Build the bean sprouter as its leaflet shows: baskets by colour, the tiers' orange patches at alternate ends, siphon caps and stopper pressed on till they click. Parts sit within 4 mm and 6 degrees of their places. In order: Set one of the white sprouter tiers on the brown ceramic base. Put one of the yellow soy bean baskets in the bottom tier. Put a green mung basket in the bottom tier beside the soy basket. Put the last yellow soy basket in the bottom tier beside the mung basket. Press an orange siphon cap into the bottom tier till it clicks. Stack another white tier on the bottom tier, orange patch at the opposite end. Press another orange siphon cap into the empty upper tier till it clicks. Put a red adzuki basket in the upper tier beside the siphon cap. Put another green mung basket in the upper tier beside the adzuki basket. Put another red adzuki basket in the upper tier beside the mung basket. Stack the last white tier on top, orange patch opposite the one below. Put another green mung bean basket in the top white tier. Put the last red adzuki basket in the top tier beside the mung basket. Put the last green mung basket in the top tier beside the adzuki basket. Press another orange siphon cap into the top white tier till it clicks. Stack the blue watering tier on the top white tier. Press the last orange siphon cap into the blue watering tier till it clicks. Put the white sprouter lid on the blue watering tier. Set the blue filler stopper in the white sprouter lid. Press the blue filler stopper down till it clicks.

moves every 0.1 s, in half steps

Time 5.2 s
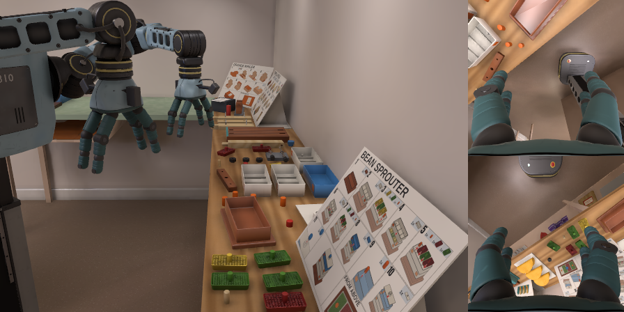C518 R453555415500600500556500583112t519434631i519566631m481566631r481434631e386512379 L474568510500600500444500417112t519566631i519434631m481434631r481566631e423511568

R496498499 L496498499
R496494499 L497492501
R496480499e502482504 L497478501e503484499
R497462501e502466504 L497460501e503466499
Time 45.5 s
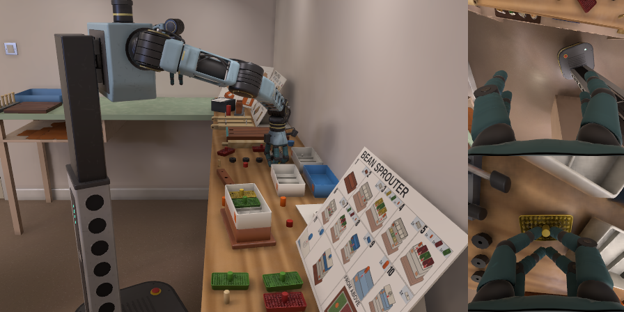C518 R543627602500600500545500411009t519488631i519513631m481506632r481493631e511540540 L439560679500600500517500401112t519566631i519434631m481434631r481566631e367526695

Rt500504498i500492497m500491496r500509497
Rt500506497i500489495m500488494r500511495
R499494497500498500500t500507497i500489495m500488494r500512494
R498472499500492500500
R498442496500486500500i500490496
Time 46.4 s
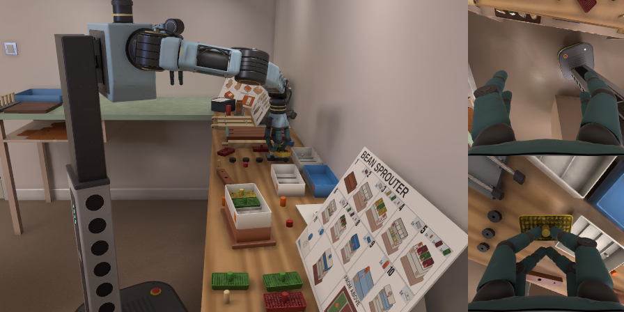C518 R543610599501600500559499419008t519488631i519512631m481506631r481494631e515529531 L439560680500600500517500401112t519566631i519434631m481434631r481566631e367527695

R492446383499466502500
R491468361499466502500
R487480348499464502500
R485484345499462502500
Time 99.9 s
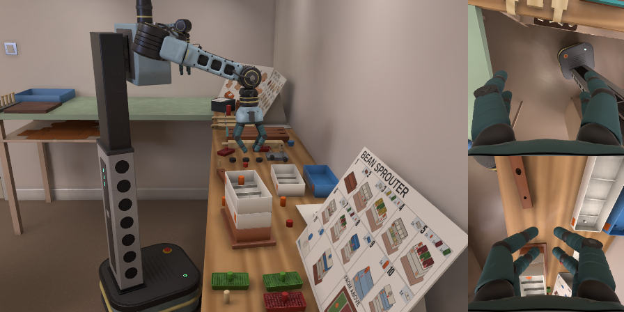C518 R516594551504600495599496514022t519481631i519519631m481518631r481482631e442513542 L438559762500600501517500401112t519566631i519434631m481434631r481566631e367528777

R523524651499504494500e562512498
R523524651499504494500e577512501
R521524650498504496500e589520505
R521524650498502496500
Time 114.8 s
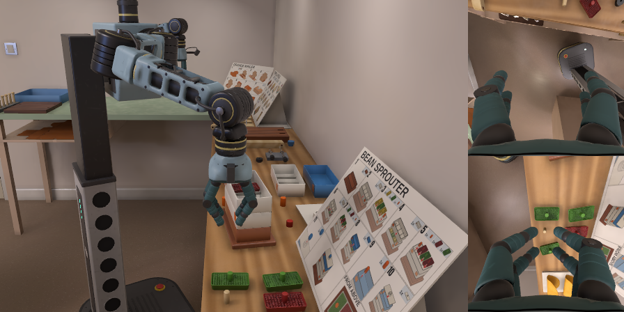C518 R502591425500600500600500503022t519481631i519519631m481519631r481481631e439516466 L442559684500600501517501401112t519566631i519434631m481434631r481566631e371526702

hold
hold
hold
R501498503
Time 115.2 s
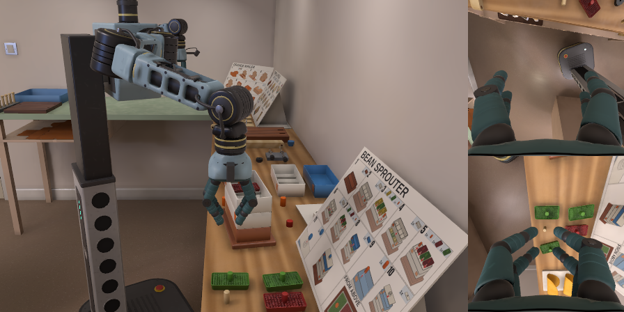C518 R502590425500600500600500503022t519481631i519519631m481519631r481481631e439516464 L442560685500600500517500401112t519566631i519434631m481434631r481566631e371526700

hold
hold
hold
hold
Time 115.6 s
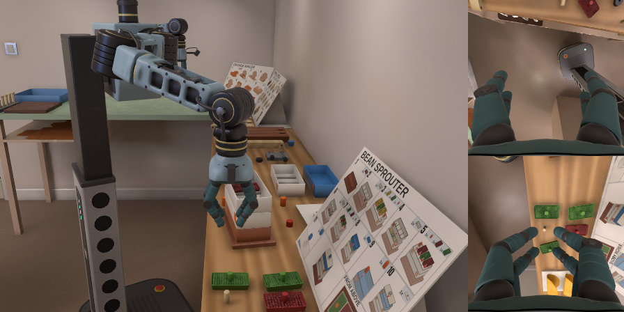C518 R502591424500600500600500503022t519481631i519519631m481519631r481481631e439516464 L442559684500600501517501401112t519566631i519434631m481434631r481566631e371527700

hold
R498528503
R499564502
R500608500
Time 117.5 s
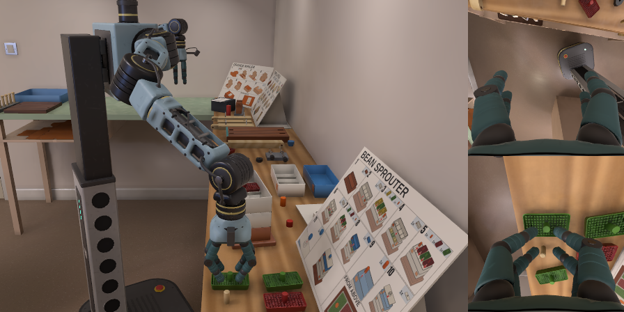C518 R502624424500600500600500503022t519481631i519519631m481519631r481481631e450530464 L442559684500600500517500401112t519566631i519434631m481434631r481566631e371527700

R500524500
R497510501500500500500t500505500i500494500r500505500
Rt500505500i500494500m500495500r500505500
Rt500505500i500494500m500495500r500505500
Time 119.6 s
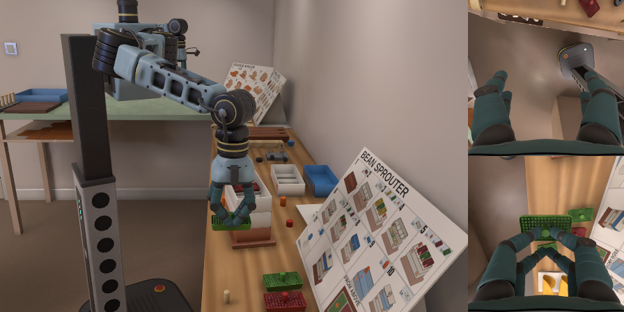C518 R503589427500600500600500508008t519488631i519512631m481506630r481494630e440516464 L442559684500600501517501401112t519566631i519434631m481434631r481566631e371527700

R522434600501494498500e468474507
R527468630502492501500
R532492648502492501500
R532508655502492501500
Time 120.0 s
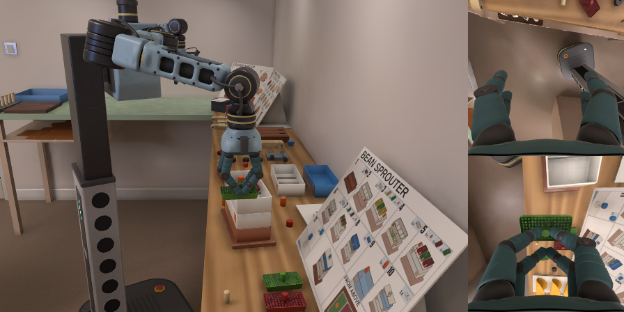C518 R508584449500600499599500513008t519488631i519512631m481506630r481494630e435511466 L442559684500600501517501401112t519566631i519434631m481434631r481566631e371527700

R534512656503494499500
R531512650504494501500
R528514636504494501500e534508492
R521522604503494499500
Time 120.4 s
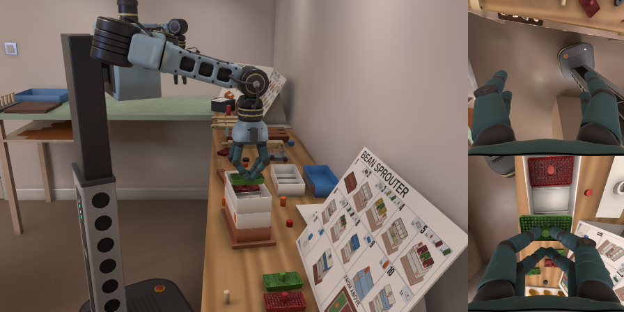C518 R513587474500600499599501517008t519488631i519512631m481506630r481494630e440510465 L442559684500600501517500401112t519566631i519434631m481434631r481566631e371527700

R515530571
R506524538503498499500
hold
Ri500490496m500493497r500507497
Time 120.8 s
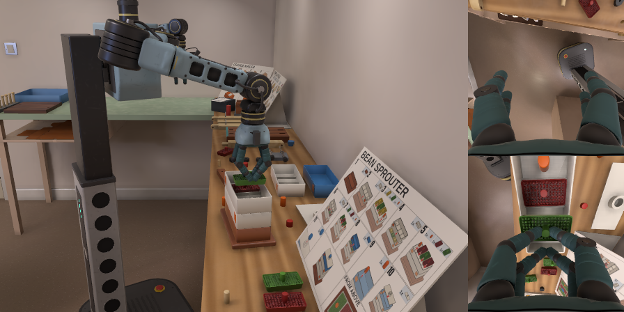C518 R514590481500600500598500518008t519488631i519512631m481506630r481494630e444511464 L443559684500600500517500401112t519566631i519434631m481434631r481566631e371527700

Rt500504499i500493498m500496499r500504499
Ri500494498m500497499r500503499
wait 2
Rt500504498
hold
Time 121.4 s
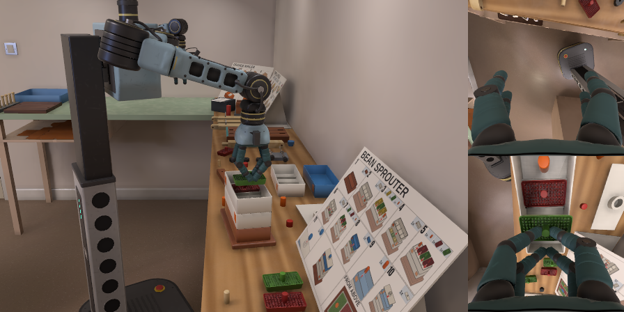C518 R514590481500600500598500518008t519488631i519512632m481507630r481494631e444512464 L442559684500600500517500401112t519566631i519434631m481434631r481566631e371527700

hold
hold
R496502502500498500500
R495506504
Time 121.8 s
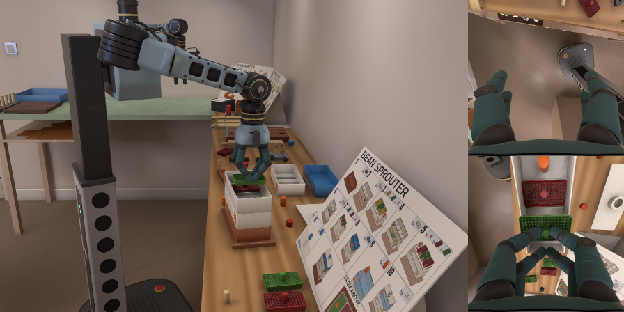C518 R514590481500600500598500518008t519488631i519512632m481507630r481494631e444512464 L442559684500600500517500401112t519566631i519434631m481434631r481566631e371527700

R495526504500498500500
R497544501
R498550499
R498544499i500492497m500496498r500504498
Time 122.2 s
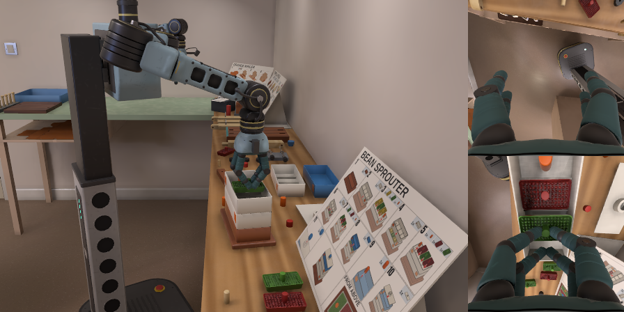C518 R514597482500600500598500519008t519488631i519512632m481507630r481494631e446512464 L442559684500600500517500401112t519566631i519434631m481434631r481566631e371527700

R497536501t500505498i500491497m500495498r500505497
R497528501t500506498i500490496m500494497r500507497
R497516501t500507498i500489496m500493497
Rm500492497r500508497
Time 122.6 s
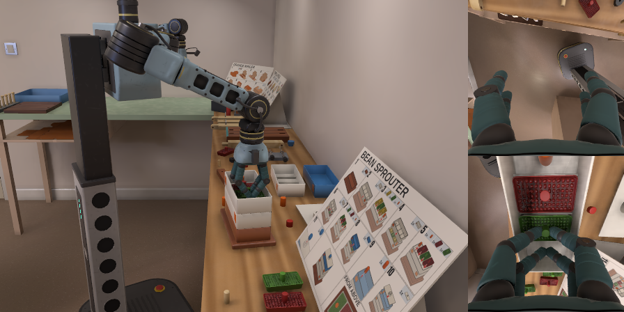C518 R514602482500600500598500519008t519488631i519512631m481506630r481494630e448512464 L442559684500600500517500401112t519566631i519434631m481434631r481566631e371527700

Rt500506497i500491496m500494497r500506497
Rt500504499i500494498m500497499r500503499
hold
Rt500503499i500495499m500498499r500502499
Rt500501499i500498499m500499499r500501499
R500498500t500499500i500501500m500501500r500499500
Rt500497500i500503500m500503500r500497500
Rt500495500i500505500m500505500r500495500
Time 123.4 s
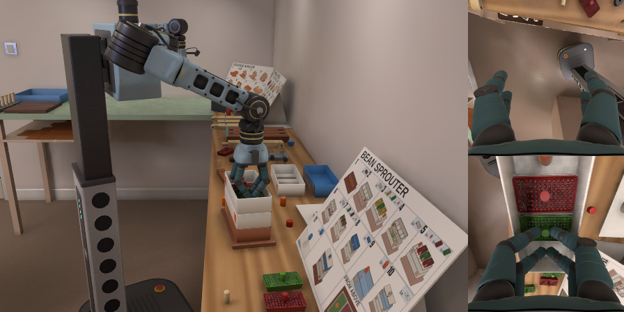C518 R514602482500600500598500519011t519486631i519513632m481508631r481492631e448512464 L442559684500600500517500401112t519566631i519434631m481434631r481566631e371527700

Rt500492499i500507499m500510500r500489500
R497494501t500496499i500505499m500509500
R497470501t500499500e483500500
R497442501m500504500e474494502
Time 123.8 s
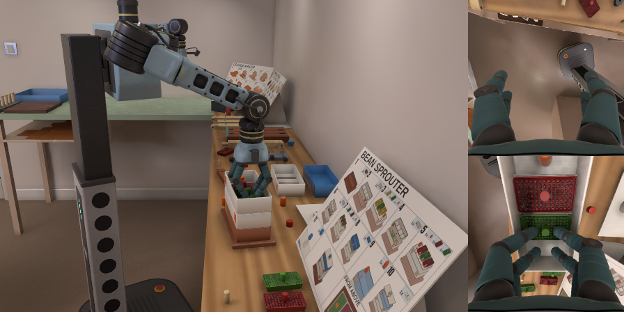C518 R514601482500600500598500519023t519480630i519519631m481517631r481483631e447512464 L443559684500600500517500401112t519566631i519434631m481434631r481566631e371527700

R498418513500498500500r500498500e472492502
R499410530e479492503
R501440573500492500500e507498500
R505478613500486500500e541504497
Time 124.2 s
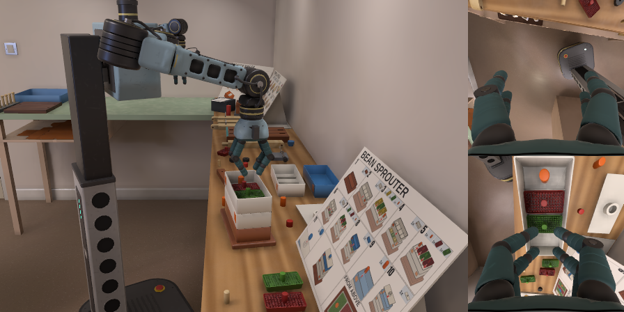C518 R514587487500600500598500521022t519481631i519520631m481519631r481481631e444511464 L442559684500600501517500401112t519566631i519434631m481434631r481566631e371527700

R507508643500482500500e577510497
R507518653500482500500e603514502
R508522655502482501500e616520507
R505522656502480501500e630528519
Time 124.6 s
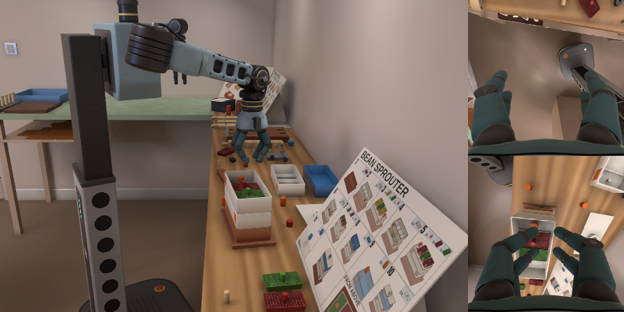C518 R515589513500600499595500531022t519481631i519520631m481519631r481481631e460513464 L442559684500600500517500401112t519566631i519434631m481434631r481566631e371526700

R502522656502480501500e639534537
R502520656503480499500
R499520657503480499500
R497520658503480499500
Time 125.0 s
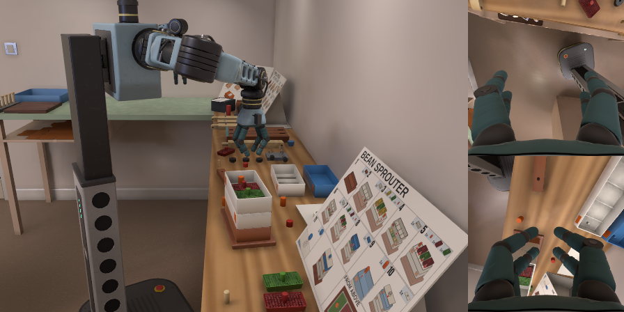C518 R516593540500600499590501543022t519481631i519520631m481519631r481481631e486520473 L443559684500600501517500401112t519566631i519434631m481434631r481566631e371527700

R492520657501480498500
R488522656501480498500
R483520656503480499500e601534632
R482520655503480499500
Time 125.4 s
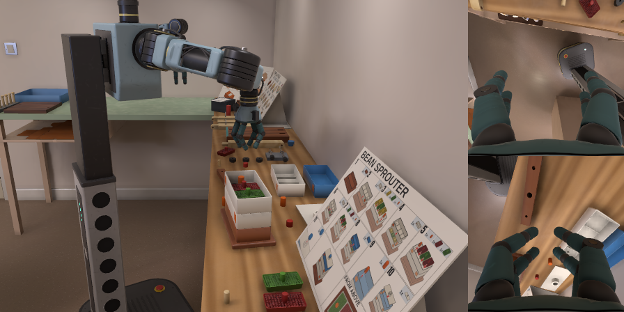C518 R514597568500600499585501553022t519481631i519520631m481519631r481481631e507527494 L443559684500600501517501401112t519566631i519434631m481434631r481566631e371527700

R479520655503480499500
R474522654503480499500
R472520655503480499500
R468520653503480499500e516524654
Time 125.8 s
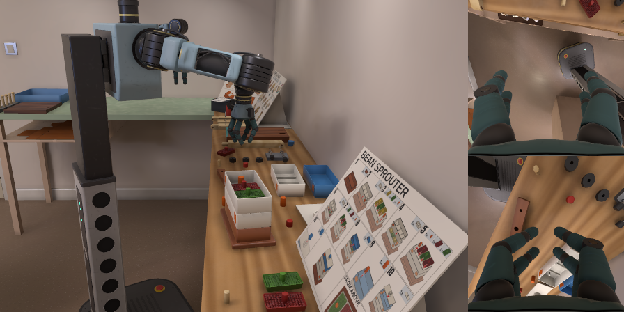C518 R510601596499600499577501563022t519481631i519520631m481519631r481481631e517533521 L442560685500600501517500401112t519566631i519434631m481434631r481566631e371527700

R467520652504480498500e502518654
R465520650504482498500
R465520650504482498500
R466520649503480499500
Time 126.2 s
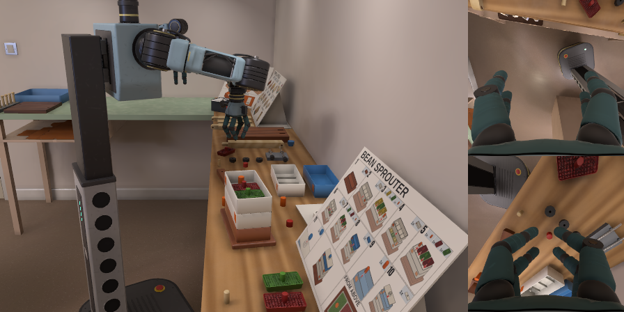C518 R504605623500600499570501572022t519481631i519520631m481519631r481481631e515536549 L442560685500600501517500401112t519566631i519434631m481434631r481566631e371527700

R469522638503480499500
R471524623504482498500
R478538592504486498500
R485554560504488498500
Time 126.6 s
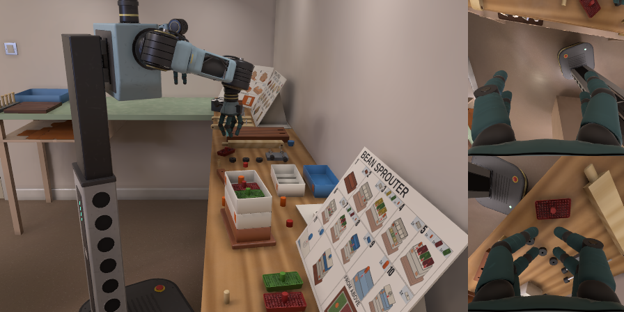C518 R499609646499600499562501579022t519481631i519520631m481519631r481481631e503540571 L442560685500600500517500401112t519566631i519434631m481434631r481566631e371527700

R492564529504490498500e459522542
R497564508502492497500
R501544498502494497500
hold
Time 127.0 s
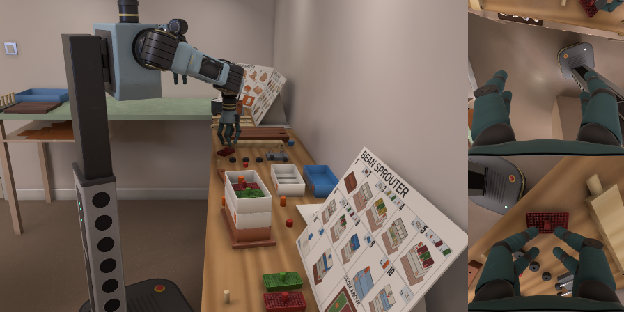C518 R498620650500600499557501582022t519481631i519520631m481519631r481481631e497543576 L442560685500600500517500401112t519566631i519434631m481434631r481566631e371527700

hold
R499500497
hold
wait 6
R499498494
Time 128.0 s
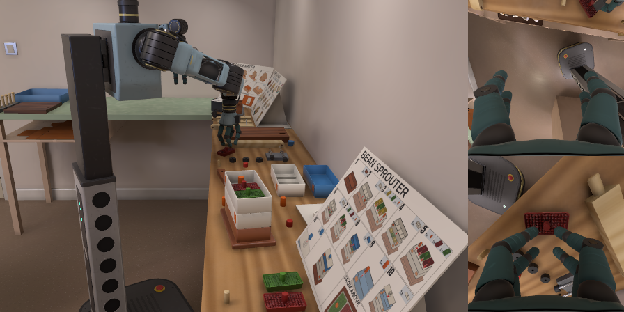C518 R498621650501600500557500582022t519481631i519520631m481519631r481481631e497544576 L442560685500600500517500401112t519566631i519434631m481434631r481566631e371527700

R500498493
hold
hold
hold
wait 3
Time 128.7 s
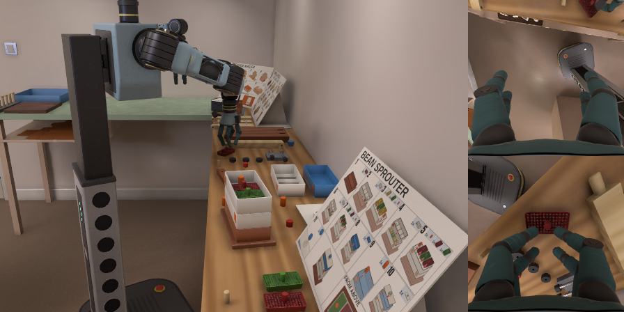C518 R498621649501600500557500582022t519481631i519520631m481519631r481481631e498544575 L442560685500600500517500401112t519566631i519434631m481434631r481566631e371527700

R498510499501500503500
R499522502501502503500
R499532502
R500532500t500505500i500496500m500496500r500504500
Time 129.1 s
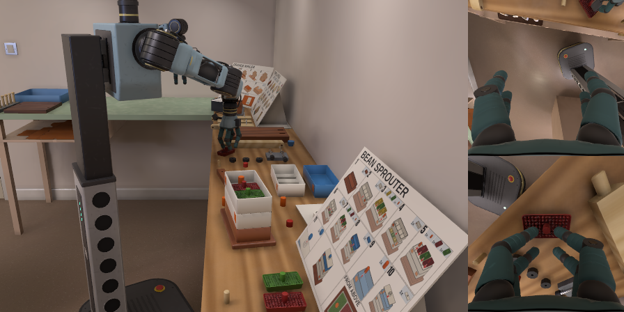C518 R498624650499600500557501582022t519481631i519520631m481519631r481481631e496545577 L442560685500600500517500401112t519566631i519434631m481434631r481566631e371527700

R499522497
Rt500505500i500496500r500504500
Rt500505500i500496500m500496500r500504500
R499498497t500505500i500496500m500496500r500504500
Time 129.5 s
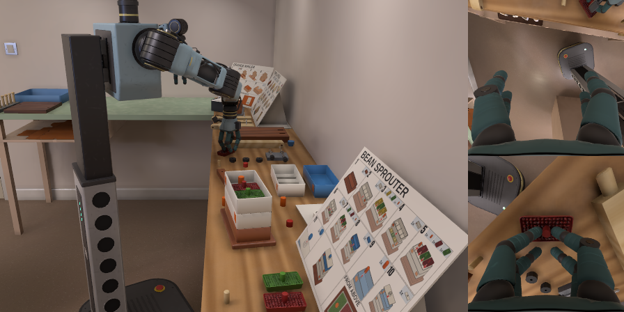C518 R498627650499600500557500582011t519488631i519515631m481514631r481486631e494547577 L442560685500600500517500401112t519566631i519434631m481434631r481566631e371527700

Rt500505500i500496500r500504500
Rt499500500i500501500m500496500r500504500
Rt500499500m500496501r500504501
Rr500504500
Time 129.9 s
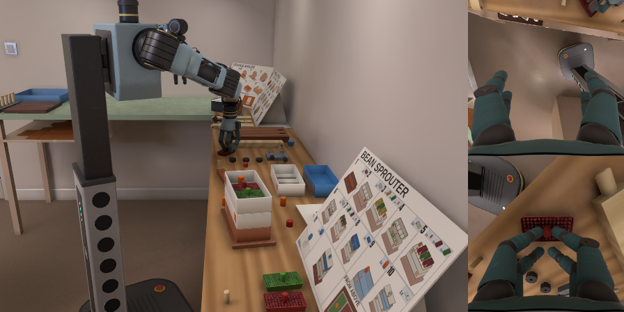C518 R498627650500600500557500582011t518488632i519516631m481510631r481490631e494547577 L442560685500600500517500401112t519566631i519434631m481434631r481566631e371527700

Rm500496500r500505500
Rm500495500r500505500
Rt500504498i500496498m500496498r500504498
Rt500507497i500490497m500492496r500508496
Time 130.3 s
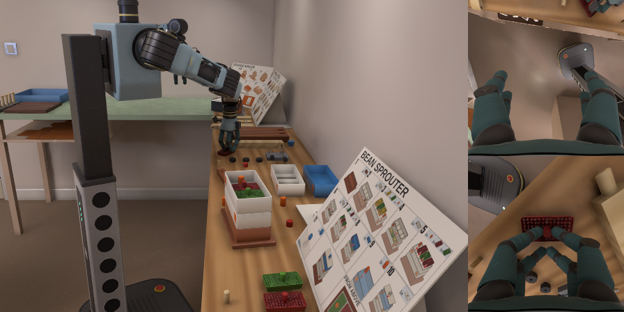C518 R498627650500600500557500582010t519489631i519515631m481507631r481494631e494547577 L442560685500600500517500401112t519566631i519434631m481434631r481566631e371527700

Rt500509497i500488496m500490495r500510495
R499494497t500506498i500490497m500492496r500508496
R499470497500502500500
R499440497500506500500t500506498
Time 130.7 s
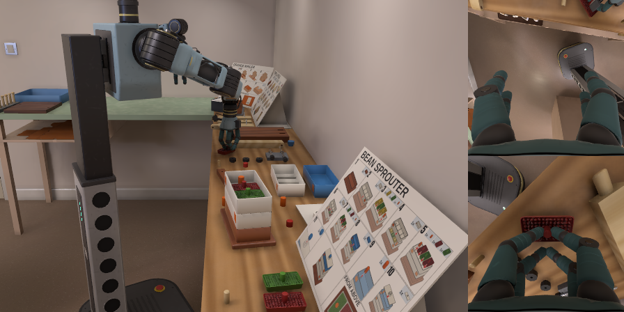C518 R498624650500600500558500581008t519490631i519514631m481506630r481494630e495546577 L442560685500600500517500401112t519566631i519434631m481434631r481566631e371527700

R501410488500510500500m500492496
R504394476500512500500i500489496m500491496r500509496e549452468
R511400445500514500500e562454441
R517416412499514502500e568460415
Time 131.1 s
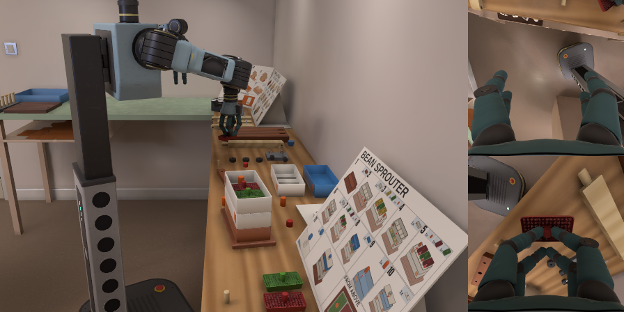C518 R499607645500600501564499577007t519490631i519514631m481506630r481494630e504539571 L442560685500600500517500401112t519566631i519434631m481434631r481566631e371527700

R525442379499516502500
R528460357499516502500
R530472346497516501500
R529476343496516502500
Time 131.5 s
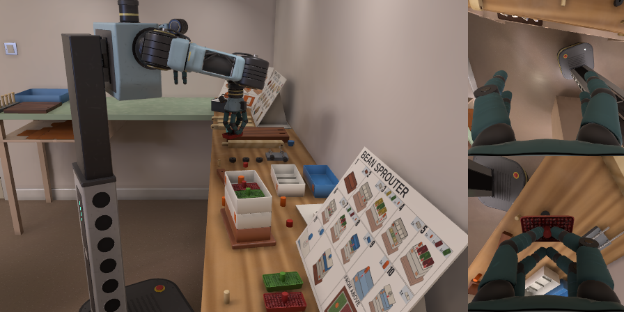C518 R505600620501600501571499570007t519490631i519514631m481506630r481494630e515535548 L443560684500600500517500401112t519566631i519434631m481434631r481566631e371526700

R529478343496518502500e517478354
R529478343496518502500e503474354
R528478342496518502500e487472348
R525478343499516502500e469474350
